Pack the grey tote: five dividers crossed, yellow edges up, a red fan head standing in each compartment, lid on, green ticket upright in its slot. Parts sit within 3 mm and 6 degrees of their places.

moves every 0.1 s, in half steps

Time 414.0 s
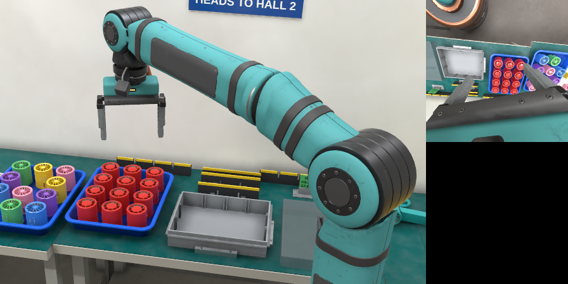C527 R462630508501600500402500482110

R502498498500500500460
R500498512500508500460
R495498536500518500460
R488502576500536502460
R479508616500554502460
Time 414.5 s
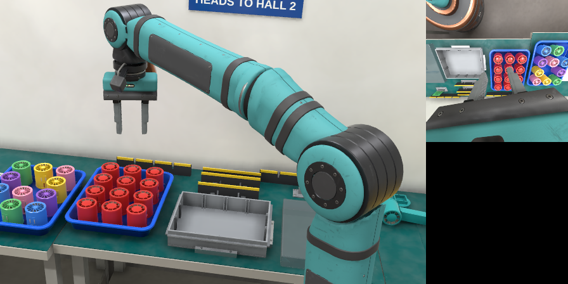C527 R460630517500600499400500496033

R473516643500570502479
R471524655500576502500
R473534655502576502500
R473544651502576500500
R475558647502576500500
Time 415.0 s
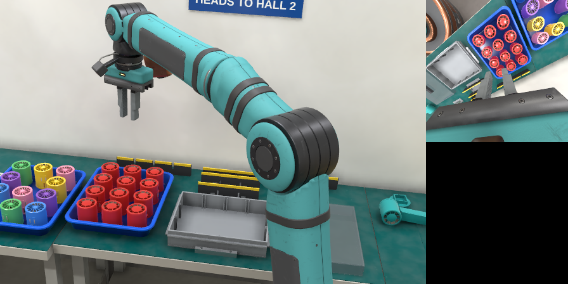C527 R454638551499600500415499552023

R475570641502576500500
R477584633502576502500
R479594624502576502500
R481606616502576502500
R482616606502576500500
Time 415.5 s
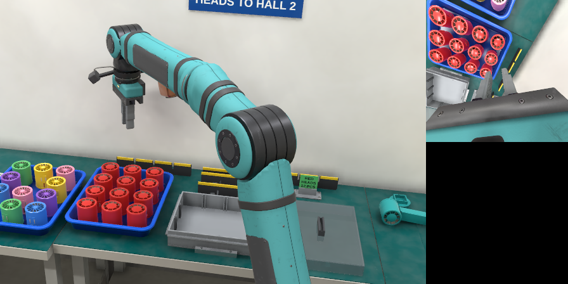C527 R448659581499600501460499591023

R484624596502576500500
R486630584502576500500
R489618566502566500500
R493592546502550500500
R499554526502532502500
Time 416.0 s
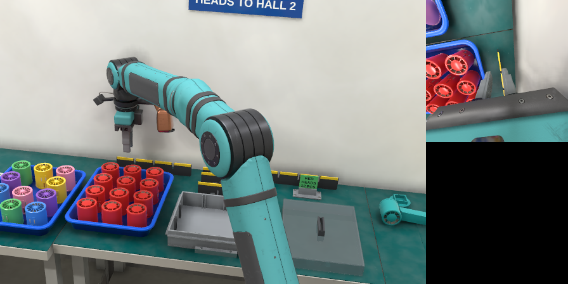C527 R445686597501600502509498600023

R500524510
hold
hold
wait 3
R504496498
R504494498
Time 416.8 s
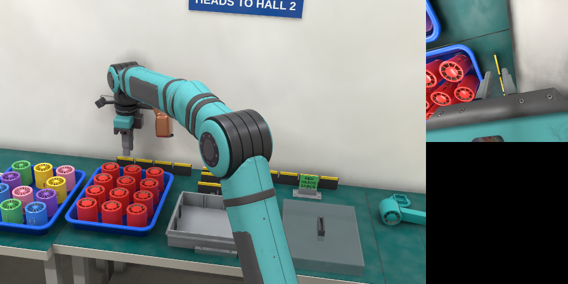C527 R445688598500600503513497599023

hold
R504494498
hold
hold
R500520500502502498500
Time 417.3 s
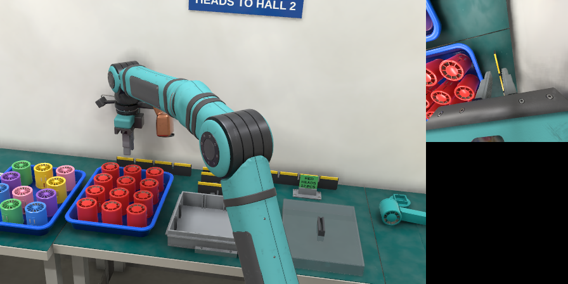C527 R445687598500600503513497599023

R498542504
R496556504
R500546502502500500500
R502528498
hold
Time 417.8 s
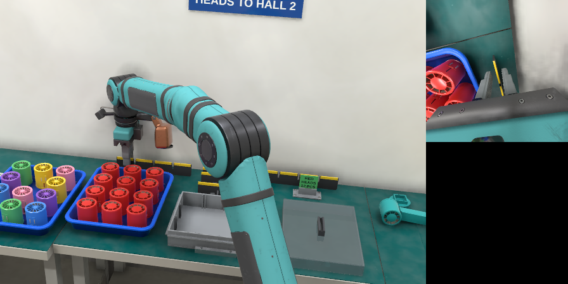C527 R445697599501600504514496599023

hold
hold
R502496500500500500478
hold
hold
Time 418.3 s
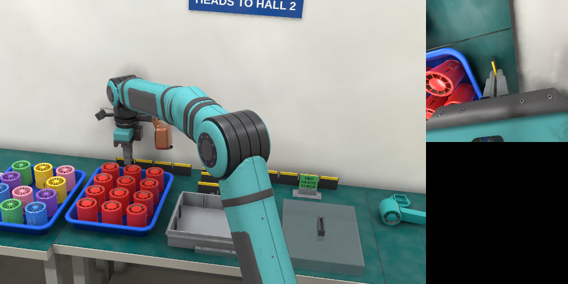C527 R445697599501600504514496599002

hold
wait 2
R502476496
R506454490500500502500
R521422468
R539406443
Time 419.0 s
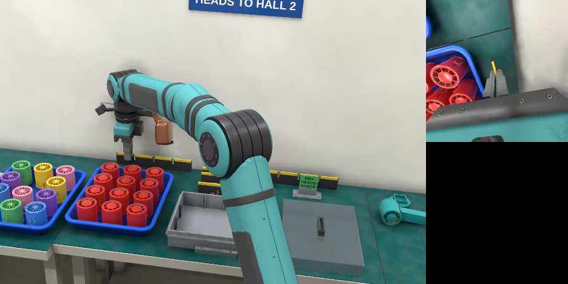C527 R446691597501600504514496599002

R558412415498500500500
R570438394
R577466382
R579482378
R581492376496500498500
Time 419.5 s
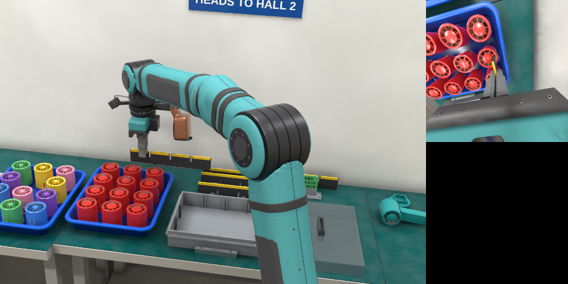C527 R460678574500600503514497599002

R579496378
R579498378
R581496376498500500500
R581498376498500500500
R581498376
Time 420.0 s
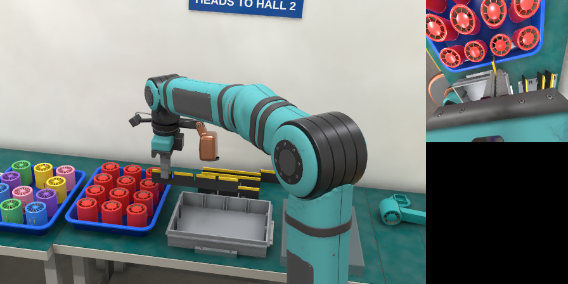C527 R478678547500600502514498599002

R579504378
R576510384496500498500
R560522411
R539528441
R519522472
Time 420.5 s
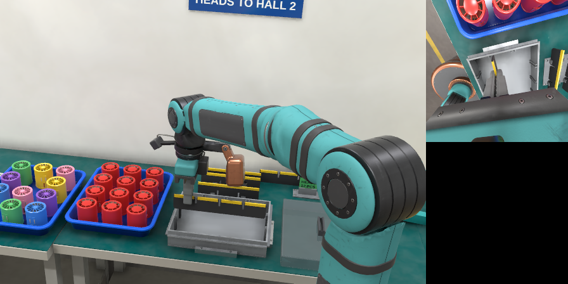C527 R493682524501600500514500599002

hold
hold
hold
R500506496
R498516496
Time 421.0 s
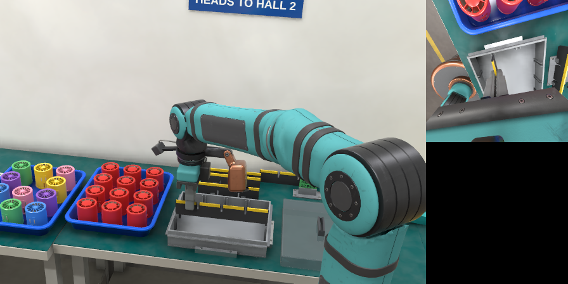C527 R494684522501600500514500599002

R498532496
R500542498
R502548498
R502544498
R500534498
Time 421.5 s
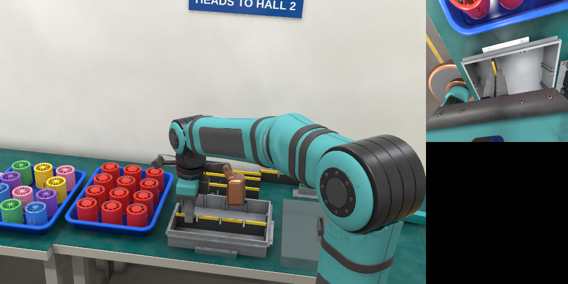C527 R493694522501600500514500599002

R500524498
hold
R502502498
R502500498
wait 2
R502500498500500500520
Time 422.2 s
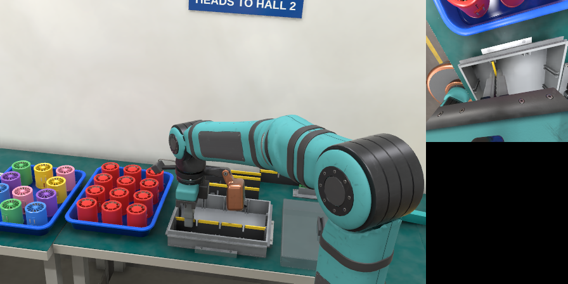C527 R493696522501600500514500599002

hold
hold
hold
hold
hold
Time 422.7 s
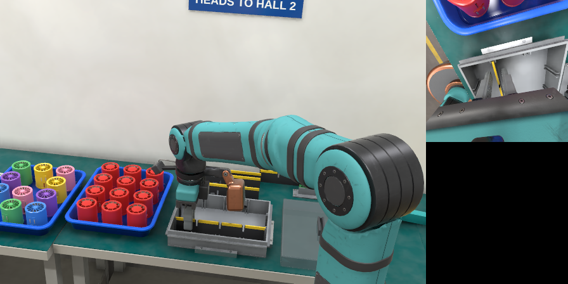C527 R493696522501600500514500599022

hold
hold
R500474498
R504448502
R520426520502500500500
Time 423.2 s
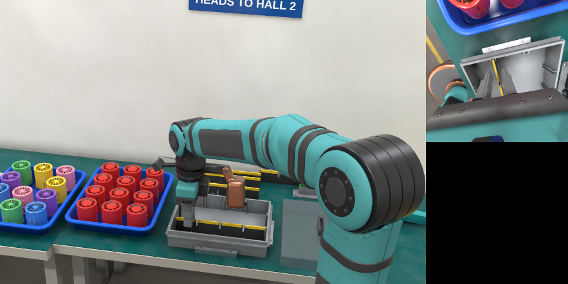C527 R493693522501600500514500599022

R543424545506500500500
R572446578508500500500
R594472604512500500500
R609494620512500498500
R615498624514500498500
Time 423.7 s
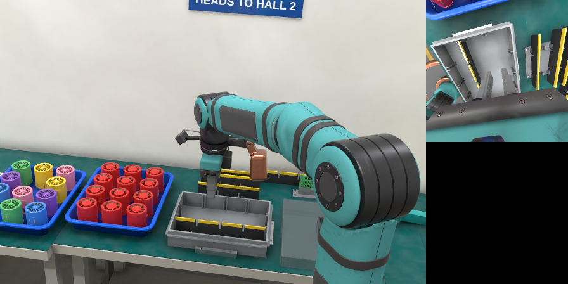C527 R509683540501600506514494599022

R615498624514500498500
R615498624516500498500
R613498624516500498500
R613500624514500498500
R613504624514500496500
